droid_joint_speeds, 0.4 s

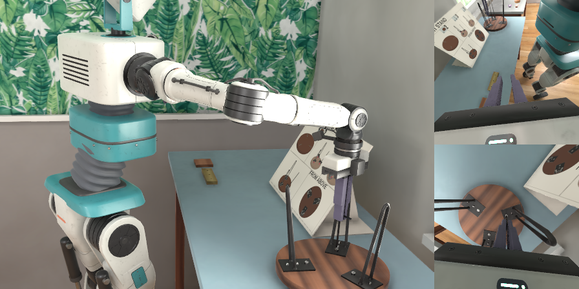R joints 17 89 -28 81 -89 79 -99, 360 -615 133, 0 0 -100, 100 1 0, 4. L joints 80 73 -75 106 130 -78 111, 387 204 288, -13 -70 -71, -98 18 0, 24. Torso joints 392. Base. Camera -637 -1308 666, 61 74 -29, 77 -63 3

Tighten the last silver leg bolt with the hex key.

[-0.01, 0.01, 0.00, 0.00, 0.01, -0.01, -0.11, 1.00, 0.00, 0.00, 0.00, 0.00, 0.00, 0.00, 0.00, 0.81, 0.000, 0.000, 0.000, 0.000]
